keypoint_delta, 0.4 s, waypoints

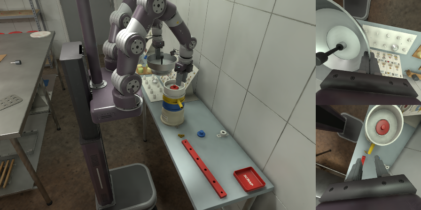R 131 535 963, -6 100 7, 64 -2 77, 38. L 6 571 1379, 4 99 -12, -29 13 95, 5. Base. Camera 1688, 1 58 81, 100 -1 0

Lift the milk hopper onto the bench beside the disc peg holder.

R497538518486499529517501491 L473610576502499496499500506 B500500500
